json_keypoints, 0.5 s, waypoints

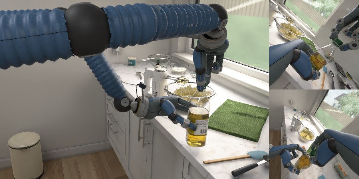R 965 -104 277, 9 10 -99, 66 74 14, 36, tips 27 44 198, 42 105 199, 11 105 199, -18 65 107. L 961 -96 104, 59 -74 -34, -78 -62 0, 78, tips 26 -23 198, 42 -126 200, 11 -128 200, -19 -69 90. Camera 377 -911 580, 33 88 -33, 94 -35 2
{"right": {"points": [954.6, -116.5, 395.9, 947.0, -124.6, 273.2, 983.4, -83.4, 280.8], "thumb": [26.8, 43.5, 197.6], "index": [42.1, 104.8, 199.2], "middle": [11.5, 105.1, 199.3], "ring": [-18.5, 64.8, 106.6]}, "left": {"points": [890.8, -7.4, 144.6, 922.6, -126.3, 103.9, 999.6, -65.1, 103.8], "thumb": [26.4, -22.8, 197.7], "index": [41.9, -126.1, 199.5], "middle": [11.4, -128.2, 199.5], "ring": [-18.5, -68.6, 89.9]}}

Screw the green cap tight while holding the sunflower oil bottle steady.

{"right": {"points": [955.7, -112.4, 395.0, 949.4, -116.8, 272.8, 988.4, -87.9, 279.6], "thumb": [26.9, 42.2, 197.7], "index": [42.2, 97.8, 199.4], "middle": [11.5, 95.5, 199.4], "ring": [-18.5, 64.8, 106.8]}, "left": {"points": [890.7, -6.9, 144.5, 928.2, -121.4, 103.8, 993.8, -69.1, 103.7], "thumb": [27.4, -42.8, 195.0], "index": [40.8, -115.8, 198.5], "middle": [10.9, -119.7, 197.4], "ring": [-18.5, -68.7, 89.8]}}
